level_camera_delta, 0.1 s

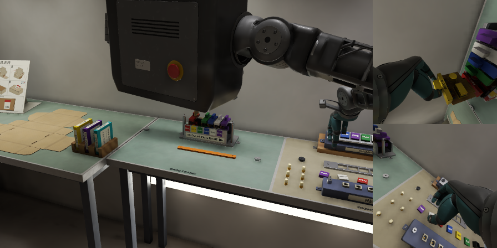R 495 477 1016, 0 100 0, 28 0 96, 36, tips 15 21 124, 24 72 125, 6 73 125, -10 40 66. L 73 435 1435, -78 53 32, -38 -1 -92, 15, tips 15 -25 124, 15 -65 125, 7 -45 63, -10 -43 56. Base. Camera 650, 0 38 93, 100 0 0

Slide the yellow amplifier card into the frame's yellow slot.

R500500500t500500500i500500500m500500500r500500500 L499513500499499501485t503469489i506529488m500500500r500500500 B500500500
